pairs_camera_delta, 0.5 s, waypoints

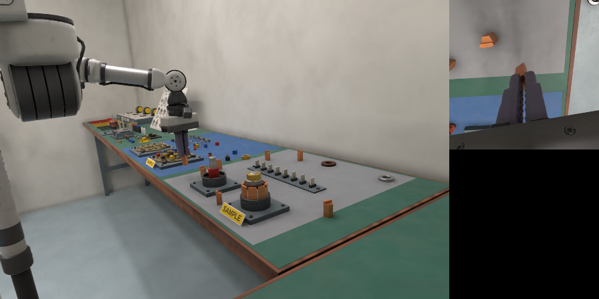R -132 9 974, 8 97 23, -77 21 -61, 5. Base. Camera 305, -8 -97 -23

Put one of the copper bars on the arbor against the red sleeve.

position x=+52 y=-60 z=-112 rotation rx=-2.2 ry=-23.2 rz=-5.6 grip=-5
